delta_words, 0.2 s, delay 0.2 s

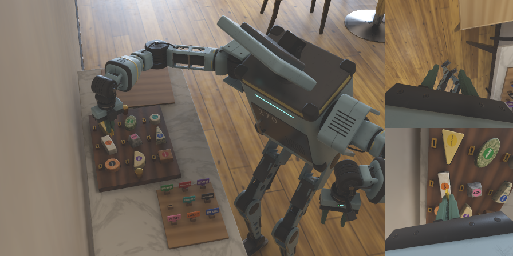R -305 1318 1413, 0 100 0, 80 0 59, 3. L 450 1259 939, 0 100 0, -99 0 16, 48. Base. Camera 1441, 1 68 73, 100 -1 0

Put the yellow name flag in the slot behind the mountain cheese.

R left 71 down 7 away 85 cw 19 close 3 L right 0 B500500500
